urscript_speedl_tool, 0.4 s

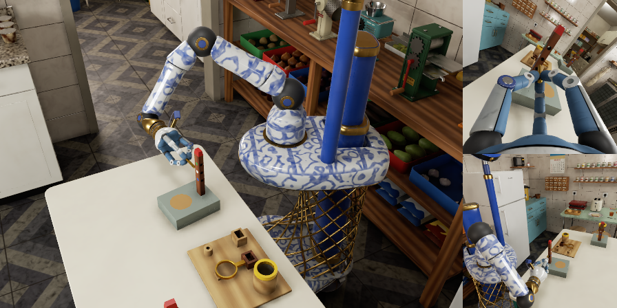R -146 873 1101, 57 1 -82, -82 0 -57, 3, tips 0 -10 146, 8 5 146, -9 5 146. Base. Camera 995, 0 62 79, 100 0 0

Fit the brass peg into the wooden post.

speedl(in_tool([0.013, 0.001, 0.020, 0.02, 0.05, 0.01]), a=5)
rq_move(255)
set_thumb([0.000, 0.000, 0.000])
set_index([0.000, 0.000, 0.000])
set_middle([0.000, 0.000, 0.000])
set_base([0.000, 0.000, 0.000])
